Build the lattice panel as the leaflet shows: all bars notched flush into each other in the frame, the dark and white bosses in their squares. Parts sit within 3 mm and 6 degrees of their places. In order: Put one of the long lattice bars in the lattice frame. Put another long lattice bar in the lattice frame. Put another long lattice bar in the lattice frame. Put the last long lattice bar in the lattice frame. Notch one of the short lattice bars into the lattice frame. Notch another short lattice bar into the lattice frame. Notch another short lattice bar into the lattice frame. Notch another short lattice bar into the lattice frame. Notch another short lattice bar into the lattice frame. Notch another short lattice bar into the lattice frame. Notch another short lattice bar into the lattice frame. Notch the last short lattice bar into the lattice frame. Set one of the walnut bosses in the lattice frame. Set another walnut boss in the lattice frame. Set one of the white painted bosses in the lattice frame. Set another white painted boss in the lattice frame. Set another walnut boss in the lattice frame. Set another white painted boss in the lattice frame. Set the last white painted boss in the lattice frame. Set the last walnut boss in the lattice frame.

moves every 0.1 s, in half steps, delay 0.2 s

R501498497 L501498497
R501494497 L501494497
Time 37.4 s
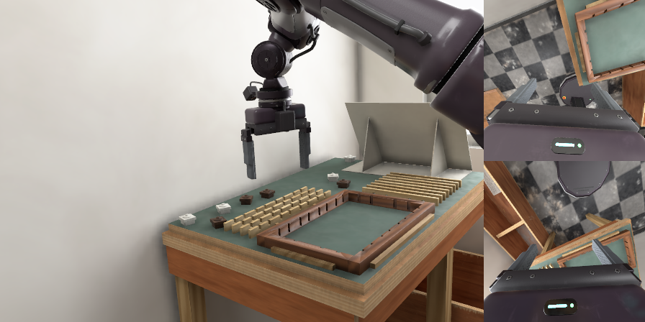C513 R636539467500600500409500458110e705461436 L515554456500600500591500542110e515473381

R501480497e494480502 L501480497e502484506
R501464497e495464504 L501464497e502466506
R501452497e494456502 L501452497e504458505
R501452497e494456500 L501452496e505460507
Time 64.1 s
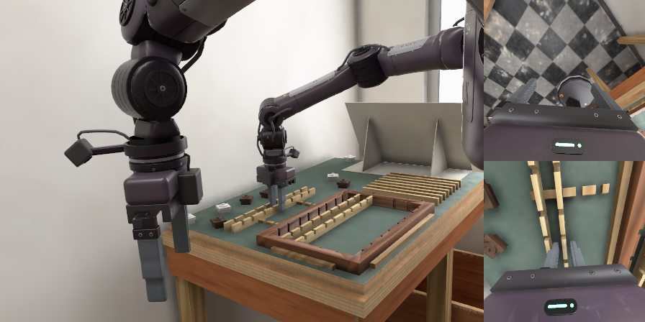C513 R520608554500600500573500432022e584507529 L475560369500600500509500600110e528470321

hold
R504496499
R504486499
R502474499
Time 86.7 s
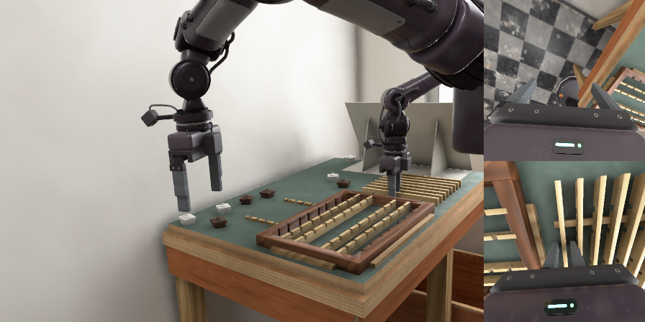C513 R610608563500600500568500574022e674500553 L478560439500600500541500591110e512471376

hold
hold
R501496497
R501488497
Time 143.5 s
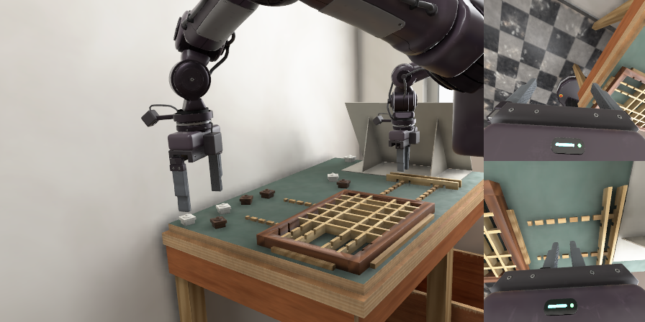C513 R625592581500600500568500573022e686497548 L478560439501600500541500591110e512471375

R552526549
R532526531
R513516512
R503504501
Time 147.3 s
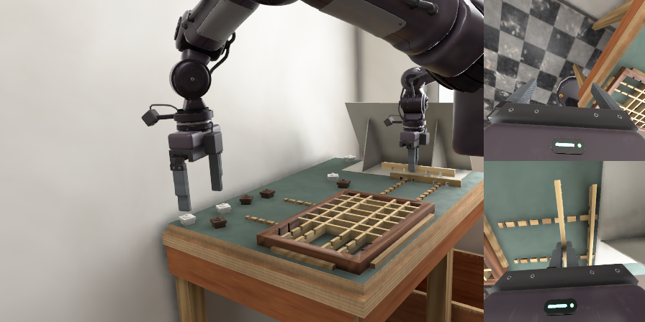C513 R633594588499600499568502573007e689499547 L478560439500600500541500591110e512471376

R425490421
R425492421497500503500
R425494421497500503500e452490519
R427494422497500503500
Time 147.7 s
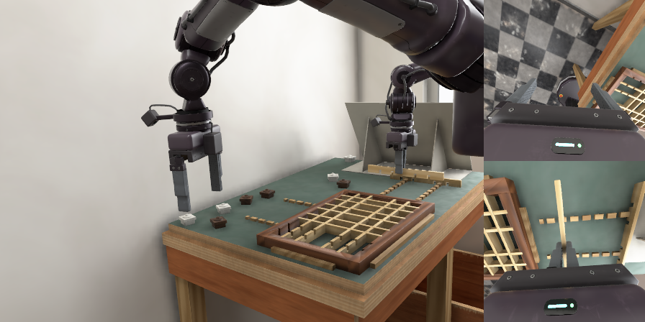C513 R616592571497600497568505573007e684498549 L478560439500600500541500591110e512471376

R425494423495500504500
R427496420
R427498422497498503500
R425498423497498503500
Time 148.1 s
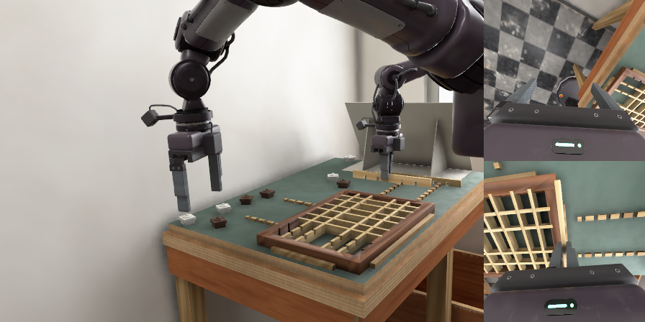C513 R599591554494600494568508573007e673497553 L478560439500600500541500591110e512471376

R427500422497500503500e418496508
R427500422497500503500
R427502422497500503500
R427504422497500503500
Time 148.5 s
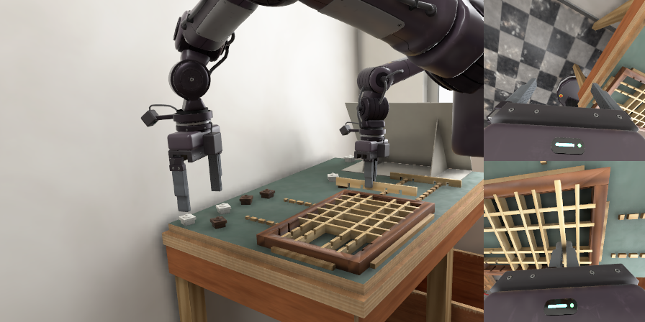C513 R582591536493599492567511573007e656497556 L478560439500600500541500591110e512471375

R426504425495500504500
R426506425
R428508424498500505500e410510475
R430510423498500505500
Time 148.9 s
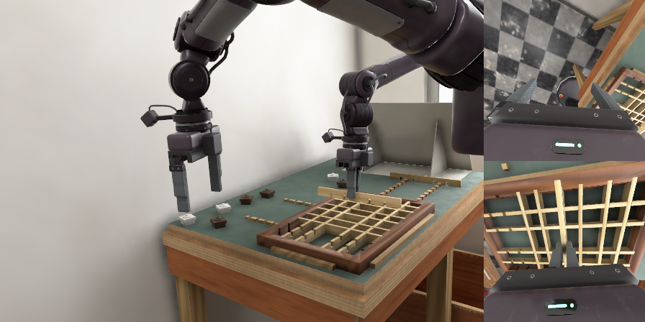C513 R566592519491599489567514573007e636499554 L478560439501600500541500591110e512471375

R431512427497500503500
R435518432497500503500
R451522447498500505500
R471524468
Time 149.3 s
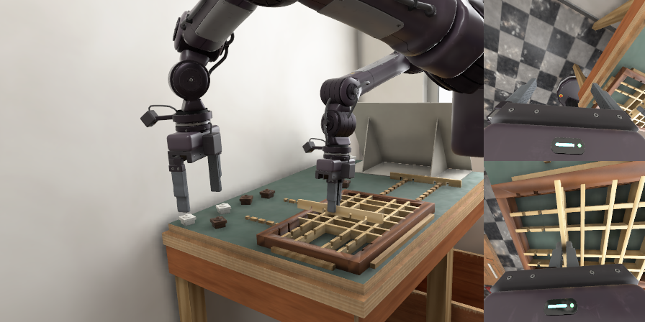C513 R549595502489599487567517572007e617503546 L478560439501600500541500591110e512471375

R489514487
hold
hold
hold
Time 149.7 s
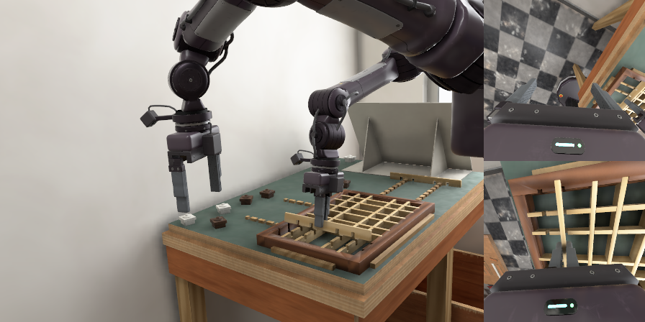C513 R541599494487598486566519572007e609507541 L478560439501600500541500591110e512471375

hold
hold
R504500501
R505500502
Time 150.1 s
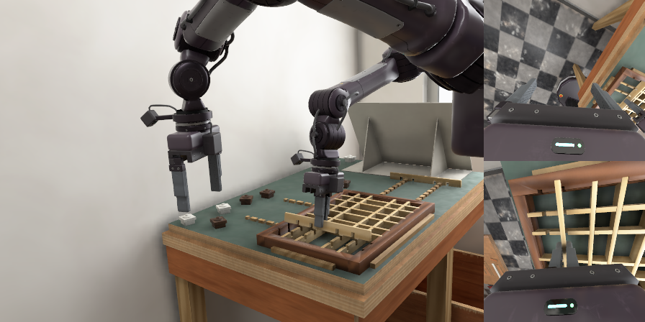C513 R541599494487598486566519572007e609507541 L478560439501600500541500591110e512471375

hold
hold
hold
R503504501
R504512501
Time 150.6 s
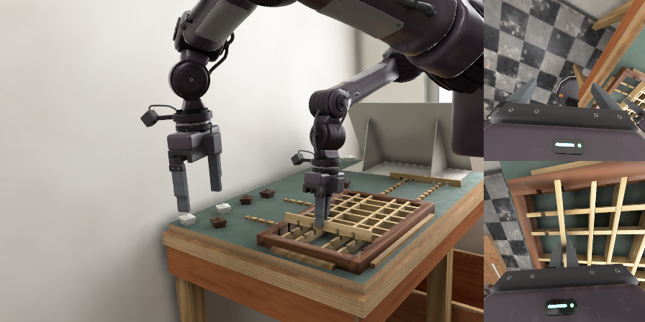C513 R541600494487598486566519572007e610507541 L478560439501600500541500591110e512471375

R508510497
R509502497
R509502501499500498500
R505502507502500495500
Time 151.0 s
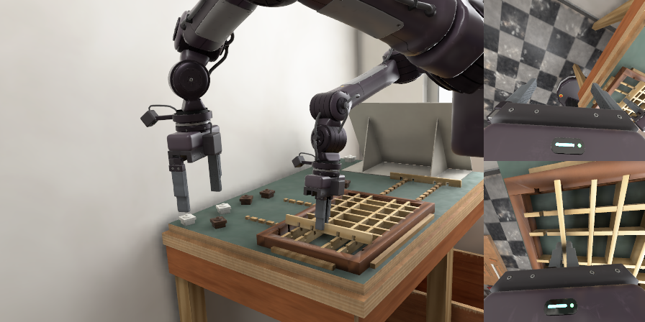C513 R542601494486598487566519572007e610507541 L478560439501600500541500591110e512471375

R502504506511500490500
R501506502518500485500
R502506499518498485500
R502504499514498486500
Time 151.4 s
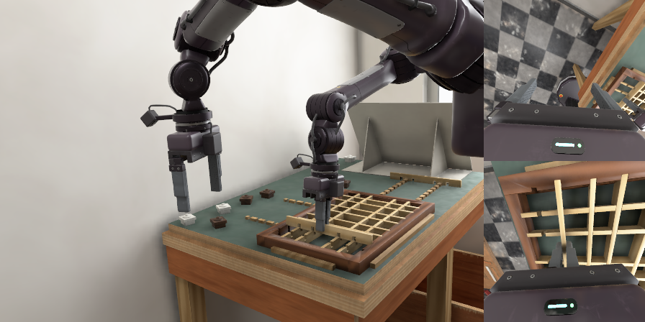C513 R542602494492599491568512573007e607507539 L478560439501600500541500591110e512471375

R503502501508500493500
hold
hold
R503508501
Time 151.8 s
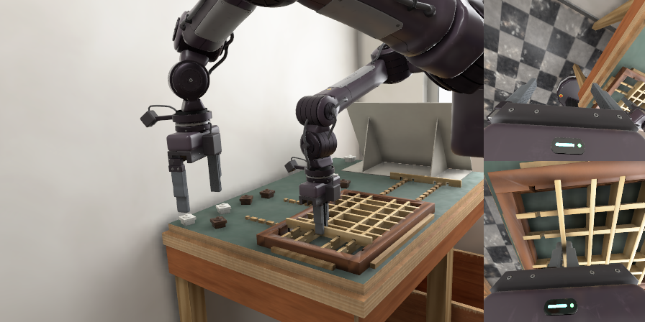C513 R542603494500600500568500574007e599506532 L478560439501600500541500591110e512471376

R502516499
R502518499
R502516499
R502510499
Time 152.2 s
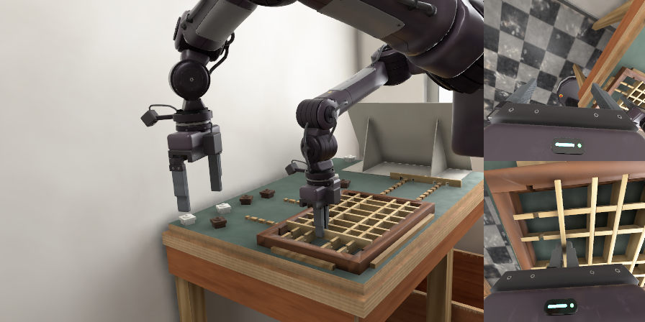C513 R542606494500600500568500573007e599507531 L478560439501600500541500591110e512471376

hold
hold
hold
R502504499500500500515
hold
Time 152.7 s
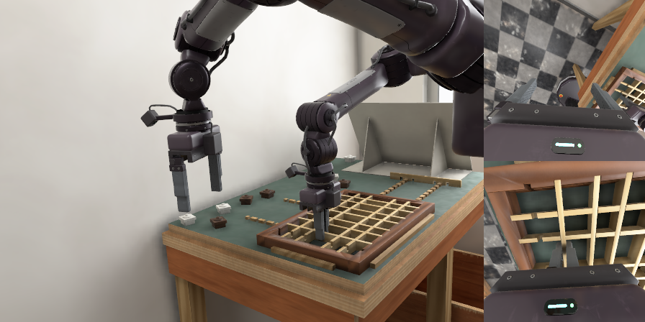C513 R542607494500600500568500573007e599508531 L478560439501600500541500591110e512471376

hold
hold
hold
hold
R504494499
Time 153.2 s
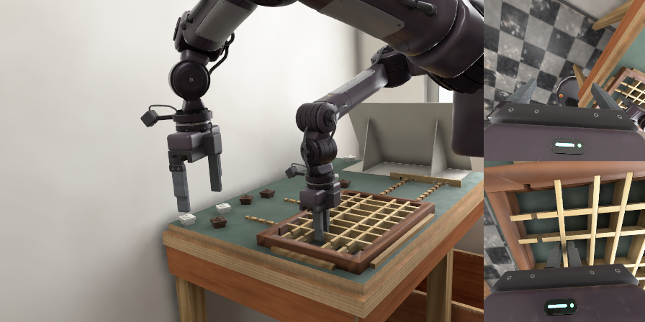C513 R542607494500600500568500573021e598509531 L478560439501600500541500591110e512471376

R504476499
R505456502
R519450519e513460519
R536452540e529446534
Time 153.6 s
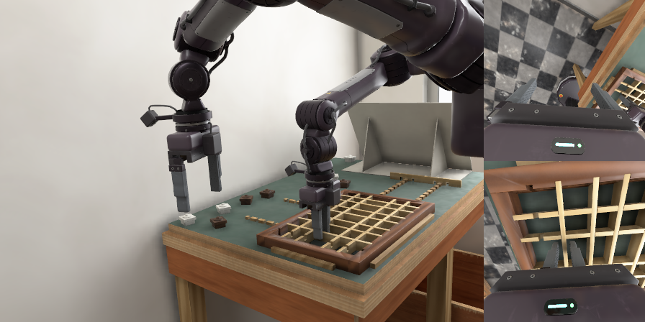C513 R542604494500600500568500573022e599508531 L478560439501600500541500591110e512471375

R551462560e551452548
R565472574e568468554
R571480579e576480551
R570482581e578482544
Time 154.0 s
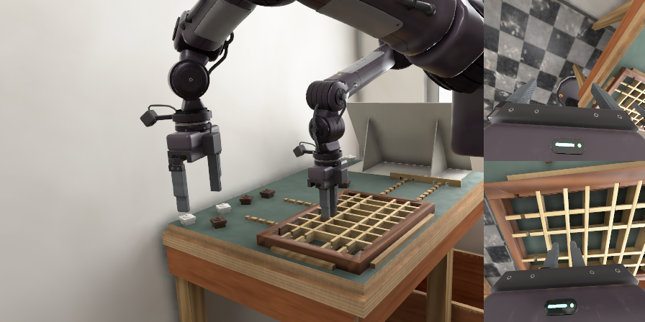C513 R550595504500600500568500573022e606498539 L478560439501600500541500591110e512471375

R569486579
R569488579
R570492581
R570492581
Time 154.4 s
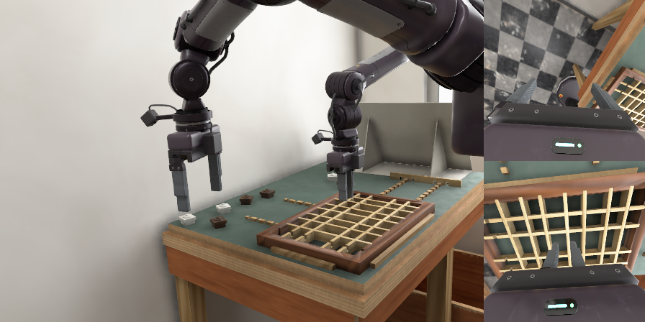C513 R565592522500600500568500573022e625493550 L478560439501600500541500591110e512471375

R570494581
R570496581e580492510
R571496581e573492503
R569496579
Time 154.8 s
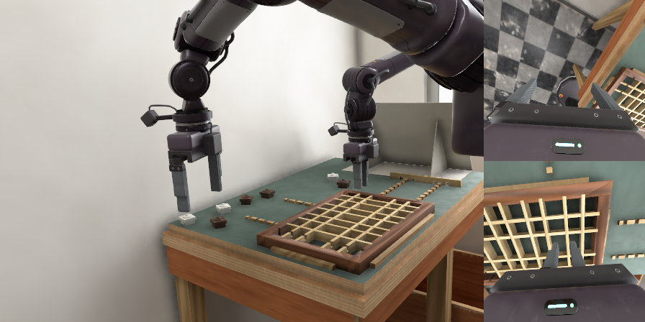C513 R580590540500600500568500574022e644492555 L478560439501600500541500591110e512471375

R569498579
R570500581
R570500581
R570502581
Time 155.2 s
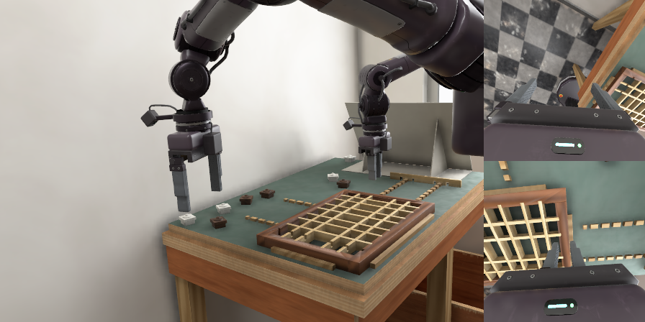C513 R595590558500600499568500574022e661492555 L478560439501600500541500591110e512471375

R569504579
R569504579
R569504579
R567506580
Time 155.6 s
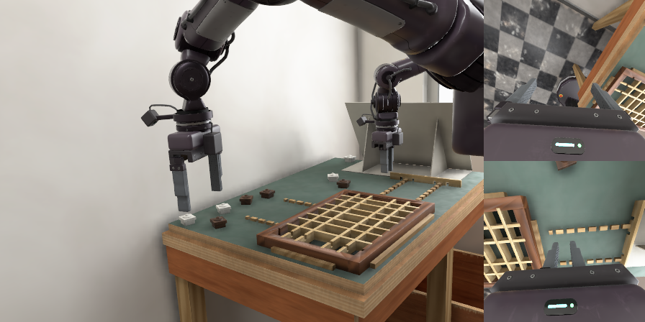C513 R610591577500600499568501573022e674494553 L478560439501600500541500591110e512471375

R566508578
R568510577
R566514576
R560518572
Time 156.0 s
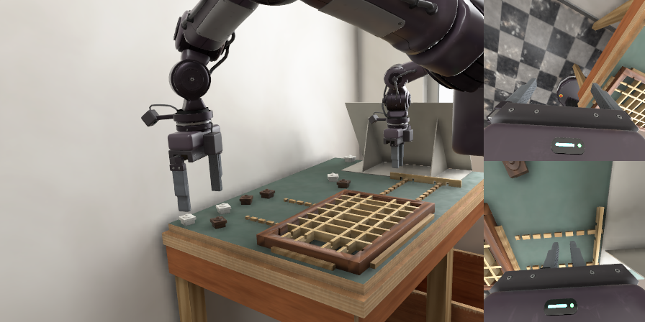C513 R625593595500600499568501573022e678495551 L478560439500600500541500591110e512471375

R547522553
R529522532
R514512514
R504502501
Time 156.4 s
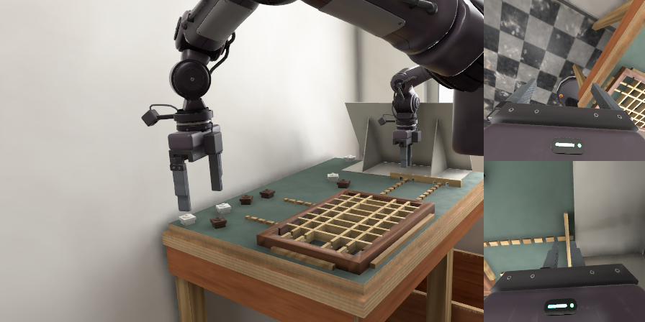C513 R637597609500600499568501573022e675497552 L478560439500600500541500591110e512471375

R501498496
hold
hold
hold
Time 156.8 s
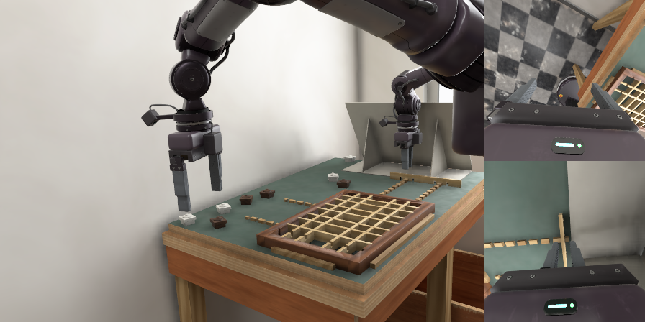C513 R638599610500600500568500573022e674498553 L478560439500600500541500591110e512471375

R499498496
R498498494
hold
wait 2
R502516493
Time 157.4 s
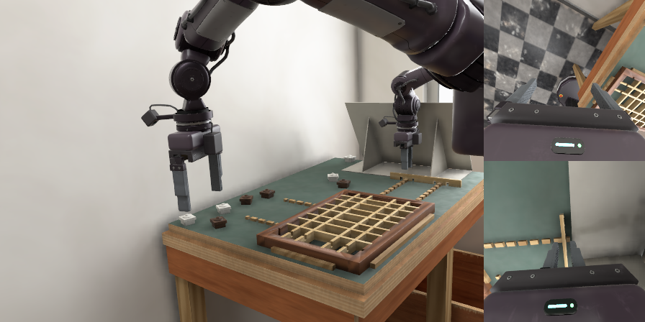C513 R637599610500600500568500573022e674498553 L478560439500600500541500591110e512471375

R503534490
R504538492
R503530497
R501516497
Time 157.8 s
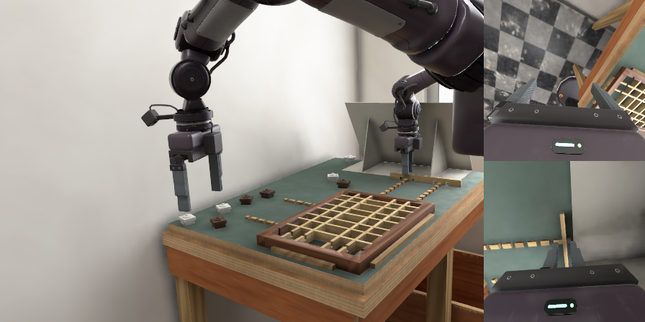C513 R638604609500600500568500573022e674500553 L478560439500600500541500591110e512471375

hold
hold
R501498497500500500478
hold
hold
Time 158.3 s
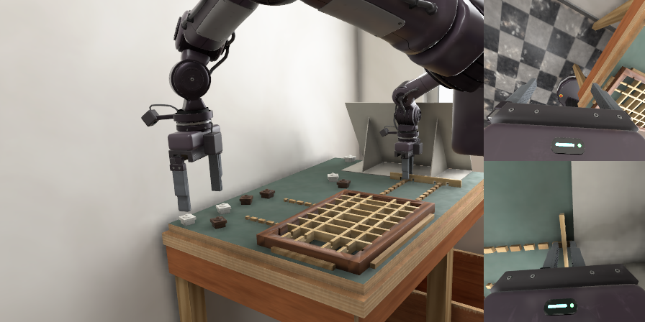C513 R638607609500600500568500573022e673501553 L478560439500600500541500591110e512471375

hold
hold
hold
hold
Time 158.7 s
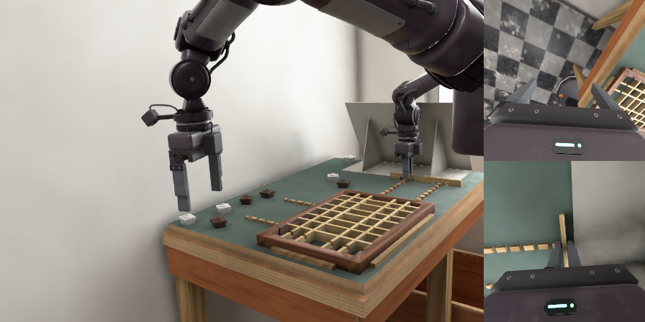C513 R638607609500600500568500573008e673501553 L478560439500600500541500591110e512471375

hold
R501496497
R501486497
R501474497
R499460498
R495452493
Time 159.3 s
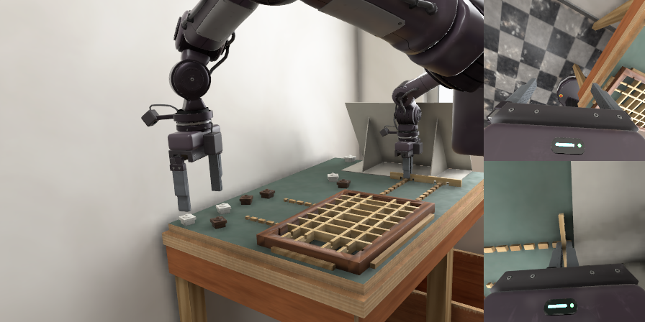C513 R638606609500600500568500573007e673501553 L478560439500600500541500591110e512471375

R478454474
R458464454499500503500
R438472435497500503500
R427480422
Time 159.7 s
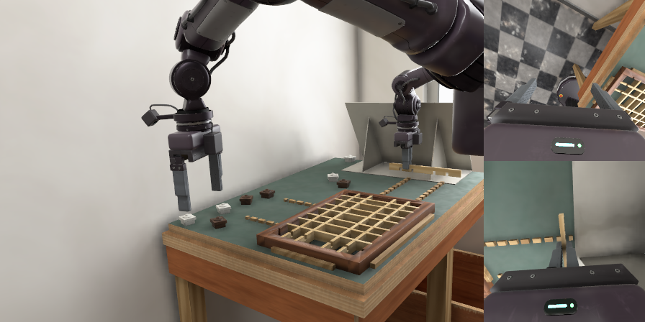C513 R636597607500600500568500573007e677498552 L478560439500600500541500591110e512471375

R424486419496500501500
R424488419497500503500
R424490419497500503500
R424494419497500503500
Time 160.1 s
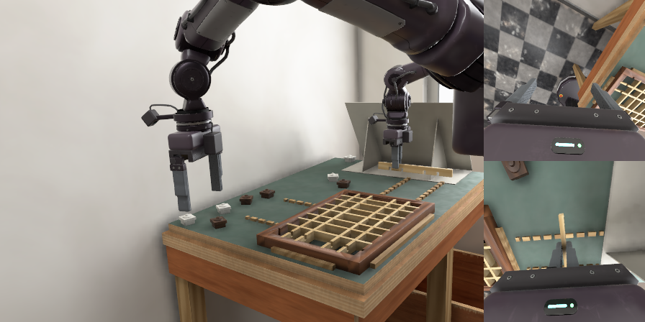C513 R621593591498600498568503573007e678497552 L478560439500600500541500591110e512471376

R423494417497500503500
R424494419497500503500
R427496420497500503500e446492511
R424496419495500504500
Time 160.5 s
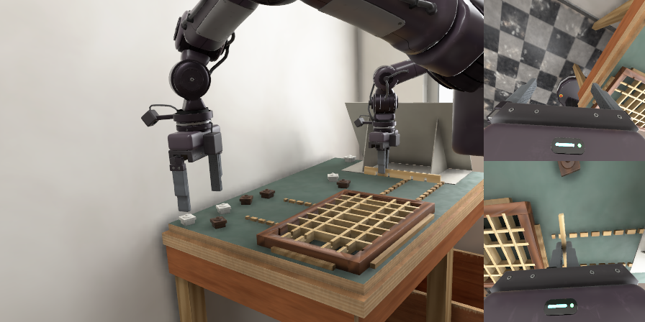C513 R603591574496600496568506573007e672497553 L478560439500600500541500591110e512471376

R424496419
R424498419497500503500
R425498421497500503500
R427500420497500503500
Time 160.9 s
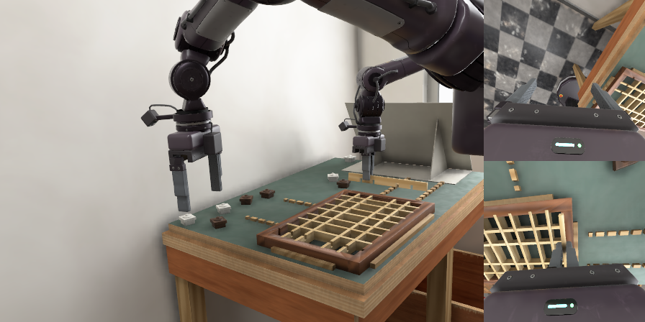C513 R586591556494600494568509573007e660497555 L478560439500600500541500591110e512471375

R425500421497500503500
R425500421497500503500e418506489
R425500421497500503500e415506484
R425502421497500503500e414508480
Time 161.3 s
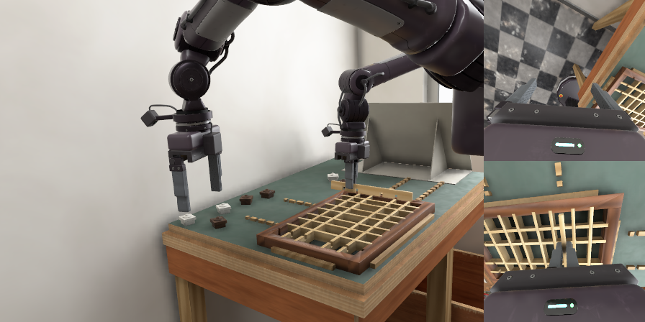C513 R569591538492599491568512573007e644499555 L478560439500600500541500591110e512471375

R425504421497500503500e413512472
R427506420497500503500e415512465
R427506422497500503500
R427508422497500503500
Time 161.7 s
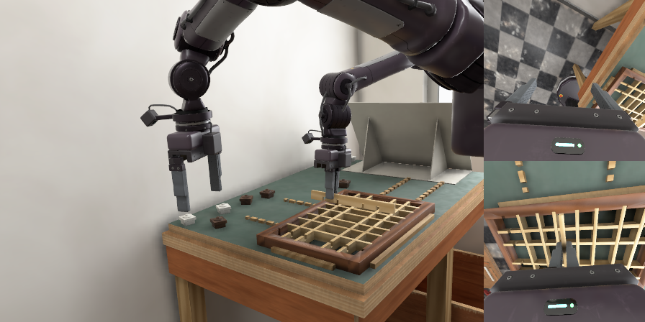C513 R552592520490599489567514572007e625500550 L478560439500600500541500591110e512471375

R428514424498500505500
R432516429
R451518445499500503500
R468520465
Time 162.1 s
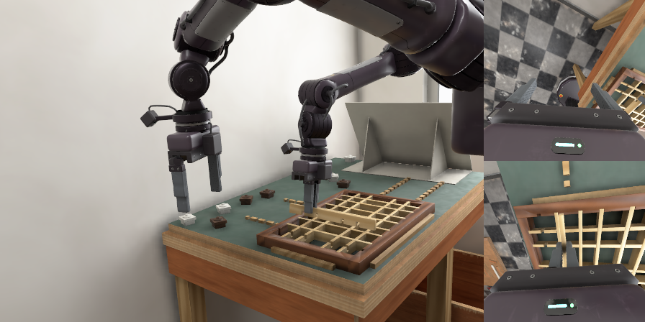C513 R535595503488598487567517572007e608504540 L478560439501600500541500591110e512471375

R488512483499500503500
R499502496
hold
hold
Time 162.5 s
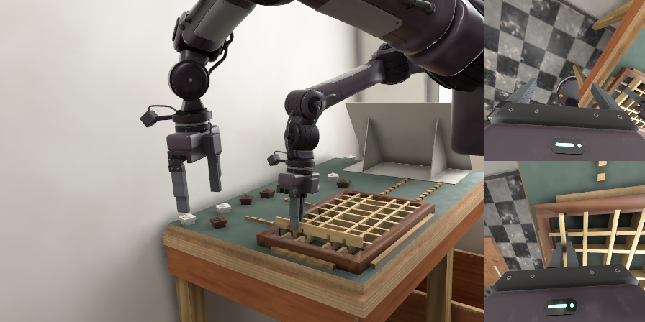C513 R526599494487598486567519572007e600507532 L478560439501600500541500591110e512471375

hold
hold
R504498501
R507498502
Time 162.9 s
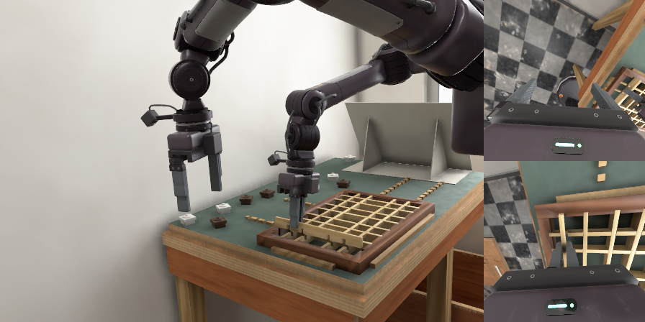C513 R526599494487598486567519572007e600507533 L478560439501600500541500591110e512471375

R505498502
hold
hold
hold
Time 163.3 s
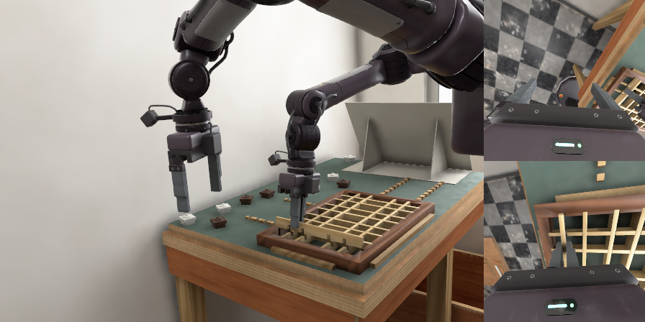C513 R527599494487598486567519572007e600507533 L478560439501600500541500591110e512471375

R504504501
R504510501
R508508497
R509502495
R507500502502500499500
